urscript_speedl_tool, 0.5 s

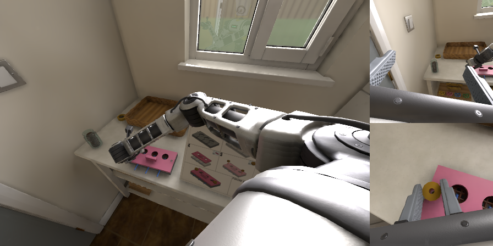R -252 509 376, -18 75 63, 96 0 28, 28. L -518 151 -91, 6 7 100, 93 35 -8, 110. Base. Head -36 42. Camera 574, 0 67 74, 100 0 0

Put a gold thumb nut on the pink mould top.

speedl(in_tool([-0.009, 0.000, 0.012, 0.00, 0.00, 0.00]), a=5) # right
rq_move(210) # right
speedl(in_tool([0.000, 0.000, 0.000, 0.00, 0.00, 0.00]), a=5) # left
rq_move(0) # left
set_base([0.000, 0.000, 0.000])
set_head([0.00, 0.00])
